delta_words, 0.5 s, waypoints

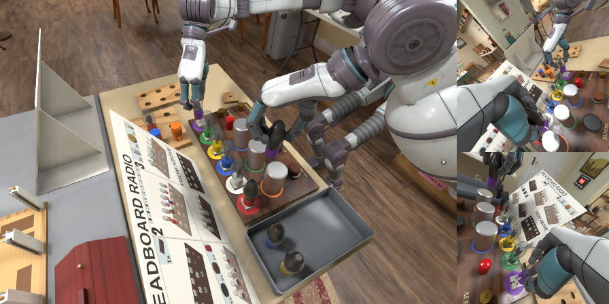R -92 433 554, -1 100 0, -26 0 -97, 28, tips 22 32 153, 30 82 154, 5 81 154. L 106 337 326, 0 100 -1, 98 0 -18, 30, tips 22 -32 153, 29 -83 154, 6 -82 154. Camera 562, 1 78 63, 100 -1 0

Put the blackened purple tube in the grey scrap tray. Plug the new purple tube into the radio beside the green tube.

R right 5 down 7 near 1 ccw 1 tipright 1 close 15t502523494i499485496m501491497 L right 56 down 21 near 110 tipaway 0 close 15t502476493i500517495m501509497
